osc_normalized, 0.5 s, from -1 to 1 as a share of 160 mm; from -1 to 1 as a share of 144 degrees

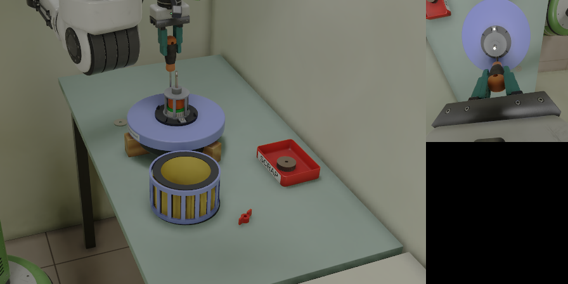R 293 527 281, 3 -4 -100, -76 -65 0, 30. Base. Camera 760 -981 998, -18 82 -54, 97 24 3

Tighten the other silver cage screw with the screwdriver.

[-0.011, 0.000, -0.001, 0.003, -0.003, -0.427, 0.55, 0.000, 0.000, 0.000]
